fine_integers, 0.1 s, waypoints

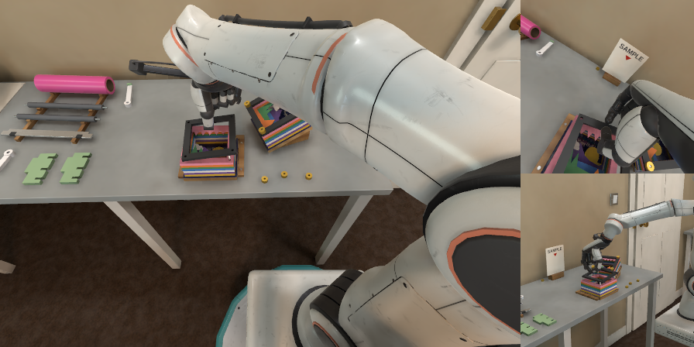R 510 284 876, -4 8 -100, 100 -4 -4, 1, tips 24 51 156, 25 81 158, 9 64 89, -14 61 80, -31 59 72. Base. Head 0 54. Camera 14 157 1329, 58 0 -81, 0 -100 0
51038,28372,87630,-22043,-21131,-435,53,2405,5057,15614,2546,8117,15775,943,6362,8940,-1411,6130,7973,-3126,5944,7229,0,0,0,-14,9487

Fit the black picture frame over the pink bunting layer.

51153,28333,87379,-22263,-20767,-605,37,3168,7425,14256,3001,6119,14578,940,6377,9092,-1436,6159,7950,-3076,5942,7216,-41,41,1,56,9381
